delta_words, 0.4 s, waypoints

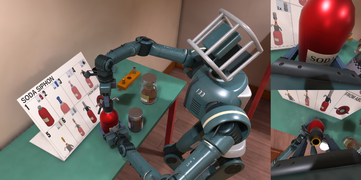R -131 834 873, 0 100 -1, -3 1 100, 62. L -137 1035 883, -48 17 86, 87 0 49, 93. Base. Camera 1914, 0 66 75, 100 0 0

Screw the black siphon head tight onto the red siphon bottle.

R down 13 ccw 43 L right 0 tipaway 0 close 17 B500500500
